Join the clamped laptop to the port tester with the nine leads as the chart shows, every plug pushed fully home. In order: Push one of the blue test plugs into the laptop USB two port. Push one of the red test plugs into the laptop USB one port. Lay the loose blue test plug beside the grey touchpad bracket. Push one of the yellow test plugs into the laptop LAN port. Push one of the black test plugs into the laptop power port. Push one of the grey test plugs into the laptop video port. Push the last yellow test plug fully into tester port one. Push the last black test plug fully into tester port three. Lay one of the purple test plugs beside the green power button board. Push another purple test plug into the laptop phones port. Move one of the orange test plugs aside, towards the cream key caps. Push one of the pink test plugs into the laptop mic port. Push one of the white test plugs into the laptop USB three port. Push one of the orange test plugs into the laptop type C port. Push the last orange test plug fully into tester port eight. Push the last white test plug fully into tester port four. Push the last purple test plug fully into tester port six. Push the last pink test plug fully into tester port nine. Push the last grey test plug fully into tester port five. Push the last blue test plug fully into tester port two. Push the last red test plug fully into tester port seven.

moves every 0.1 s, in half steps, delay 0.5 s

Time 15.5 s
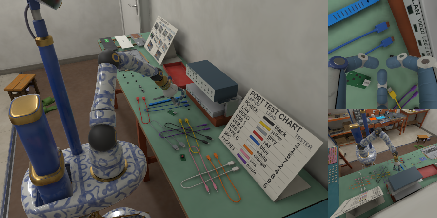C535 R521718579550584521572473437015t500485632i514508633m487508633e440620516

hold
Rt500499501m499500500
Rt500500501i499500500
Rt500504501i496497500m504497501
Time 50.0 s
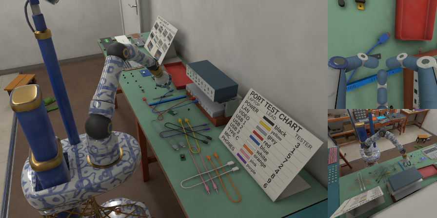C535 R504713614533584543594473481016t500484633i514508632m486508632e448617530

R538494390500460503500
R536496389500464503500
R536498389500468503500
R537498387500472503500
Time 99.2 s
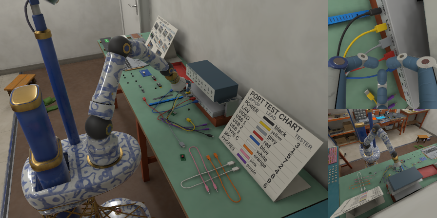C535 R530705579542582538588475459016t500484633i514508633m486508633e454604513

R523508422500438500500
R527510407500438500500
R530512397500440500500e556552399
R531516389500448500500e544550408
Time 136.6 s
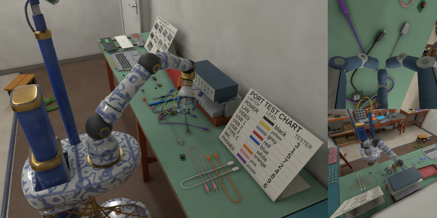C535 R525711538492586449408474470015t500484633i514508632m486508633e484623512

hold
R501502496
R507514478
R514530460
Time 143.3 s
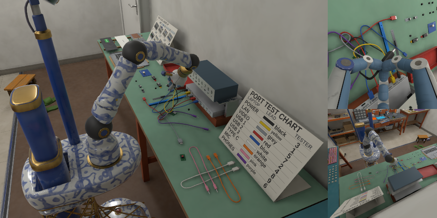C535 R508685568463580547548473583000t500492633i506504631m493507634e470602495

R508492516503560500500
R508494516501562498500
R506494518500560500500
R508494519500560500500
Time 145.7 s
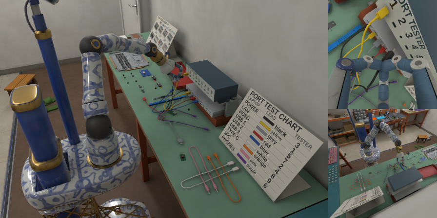C535 R519680584558578523565473429000t500493634i506503631m494507634e423605519

R529512512t500520483i480488479m524483473
R516504505t500520482i479488478m525482471
Rt500517485i483490483m521484477
Rt500515488i485491486m519485480
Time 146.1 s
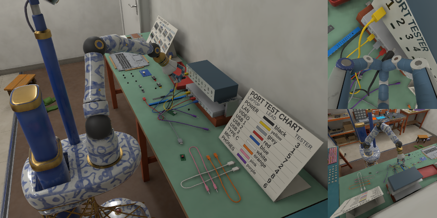C535 R523683585557579523561478424000t500493633i506503631m494507634e427608523

hold
hold
R503498500502502501500
R507498501
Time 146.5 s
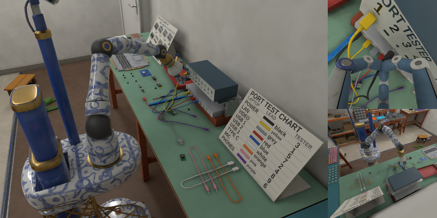C535 R529686588555580523558482421000t500493633i506504631m494507634e433611526

R510500500
R507500501
R507502501
R508504499
R509502502
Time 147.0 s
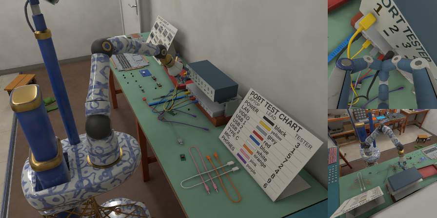C535 R529686588555580523558483421000t500493634i506504631m494507634e433611526

R510500503t500516487i484490485m520485479
R513500505t500518485i482489482m522484476
R516500505500502500500t500520483i480488479m524483472
R516500505t500520482i479488478m525482471
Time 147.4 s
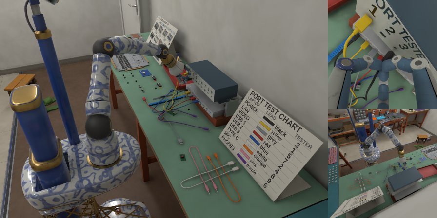C535 R531686588555580523558483420000t500493634i506504631m494507634e434611527

R519500505
R523502506500500500500
R519500505
R502500501
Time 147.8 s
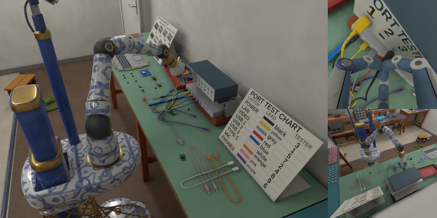C535 R532686588555580523558483420000t500493634i506503631m494507634e435612527

hold
hold
hold
hold
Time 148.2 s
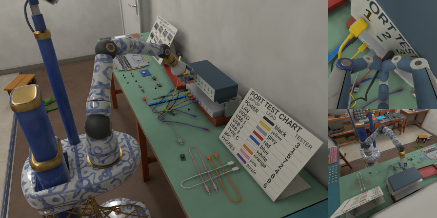C535 R533686589555581522558483420000t500493633i505503631m494507634e437613528

hold
R501500498
R500500497
Rt500519483i480488480m524483473
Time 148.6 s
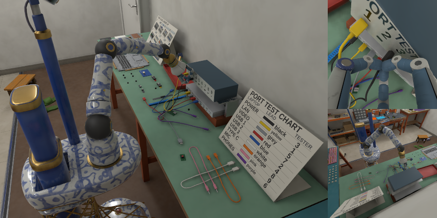C535 R533686589555580522557483420000t500493634i506504631m494507634e436613528

R498500499t500516487i484491485m520485479
Ri485491486m519485480
hold
Ri484490485m520485479
Rt500511490i488493489m515488484
R498500499t500502496i498499497m504494493
Rt500495499i505503501m496499498
Rt500494499i506504502m494500498
Rt500494500m494500499
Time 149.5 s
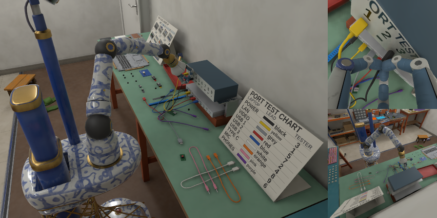C535 R533686589555580522557483420000t500493634i506503631m494507634e436613528

Rt500497500m494500499
Rm496500500
R500498500t500501500
R498490499m500500501
R495478496t500498500i502501500m500501501
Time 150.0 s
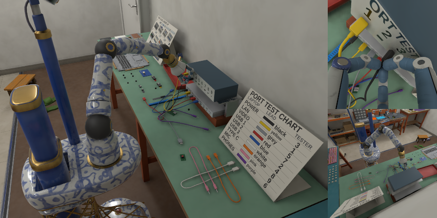C535 R533687588555580522557483420007t500488632i509505632m491507632e436613528

R489462494
R485454493m500501500
R483454492
R485464493
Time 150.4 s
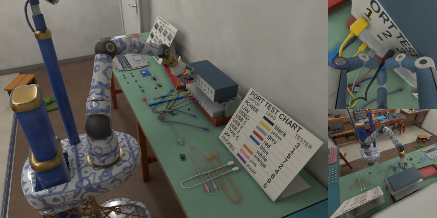C535 R533686588555580522557483420012t500486633i512507633m486507632e436613528

R491478495
hold
hold
hold
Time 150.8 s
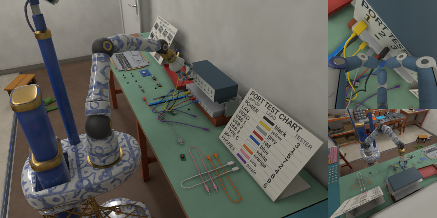C535 R531678587555580523557483420015t500484633i513508633m486507633e434610525

R502514481497504500500
R504528455497508500500
R506542431496512502500
R509550413494516501500
R511558405492518501500
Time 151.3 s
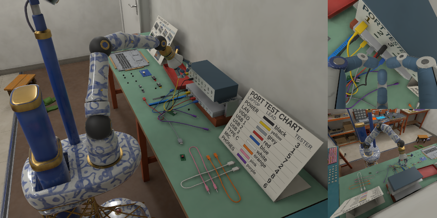C535 R529675587555580522557483420015t500484633i513508633m486508633e432608523

R511560402492518501500
R511560402493518502500
R511562402493518502500
R511560402492518504500
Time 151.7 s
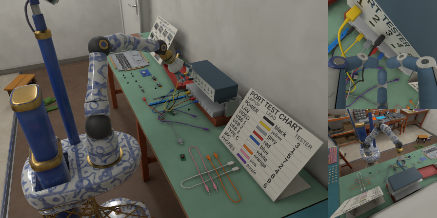C535 R530680578556581518553482417015t500484633i513508633m486508633e431606521

R511560402492518504500
R513562406492518504500
R516562414493516502500
R520554439494510501500
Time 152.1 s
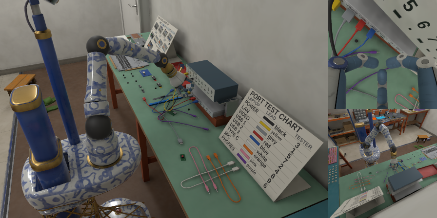C535 R531692558557582507543478412015t500484633i513508633m486508633e430606520

R518542464497506500500
R511526483
hold
hold
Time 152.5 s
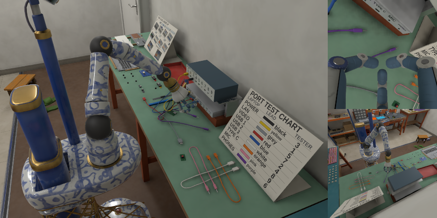C535 R533703540555583498534475409015t500484633i513508633m486508633e434607522

hold
hold
hold
R518512504
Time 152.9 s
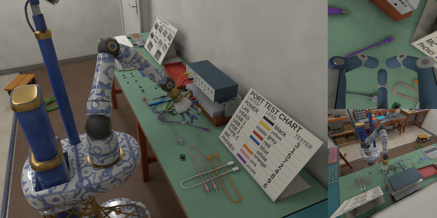C535 R537714528554584491528473408015t500484633i513508633m486508633e441610524

R534528509500498503500
R550546511
R554554512500496503500
R541554509
R523546503
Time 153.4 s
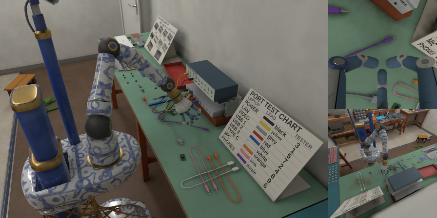C535 R537714528554584491528473408015t500484633i513508633m486508633e441610524

R507526501
R501508498
hold
hold
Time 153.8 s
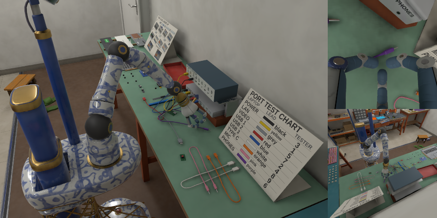C535 R546723530553585491529473408015t500484633i513508633m486508633e452616527

Rt500505501i496497500m504497501
hold
Ri495497500m504497500
Rt500505500i495497500m505497500
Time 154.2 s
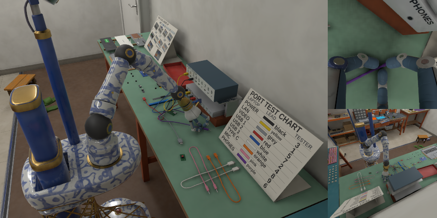C535 R549729530552585492530473408015t500485632i513508633m487508632e457619528

Rt500505500i495498500m505497500
Rt500505500i495498500m502498500
Rt500501499i498500499m502498498
Rt500506495i492495494m509494493
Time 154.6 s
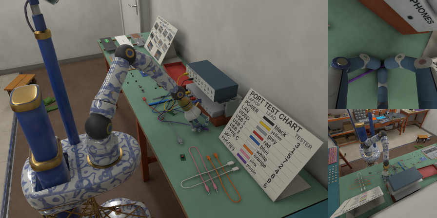C535 R549729530552585492530473408008t500488633i511506633m490507633e457619528

Rt500509493i489493491m513492490
Rt500506496i492495495m509494494
R500498500t500504497i495497497m506496496
R500494500
